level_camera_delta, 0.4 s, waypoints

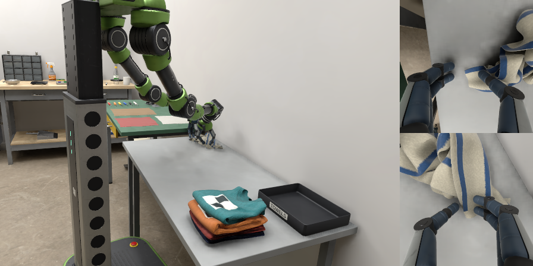R 69 540 1755, 16 96 21, 98 -12 -18, 25, tips 0 -22 146, 12 21 147, -12 21 147. L -14 552 1912, 4 99 -9, 40 -10 -91, 44, tips 0 31 146, 12 -30 146, -12 -30 147. Base. Camera 1372, 1 27 96, 100 -5 0

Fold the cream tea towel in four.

R502499501501500502492t500506498i500495499m500496499 L500502497500500500492t500494498i500504499m500504499 B500500500
